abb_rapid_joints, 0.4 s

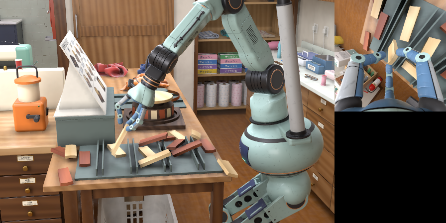R joints -38 19 99 -42 34 -116, 501 307 144, 50 4 -86, -86 -5 -50, 31, tips 0 -19 143, 24 10 145, -24 10 145. Torso joints 180. Base. Camera 413 1728 633, -3 -95 -30, -100 3 0
MoveAbsJ [-38.0,19.1,98.7,-42.1,33.8,-116.0], vmax, fine, tool0;
g_MoveTo 31.5;
Set_thumb [0.0,-19.2,143.2];
Set_index [23.9,9.8,145.1];
Set_middle [-24.1,10.2,145.1];
Set_torso [180.0];
Set_base [0.0,0.0,0.0];

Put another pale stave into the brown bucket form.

MoveAbsJ [-38.5,13.6,92.5,-33.0,44.1,-123.9], vmax, fine, tool0;
g_MoveTo 16.6;
Set_thumb [0.0,-18.6,143.3];
Set_index [12.9,8.0,141.4];
Set_middle [-13.3,8.1,141.5];
Set_base [0.1,0.1,0.0];
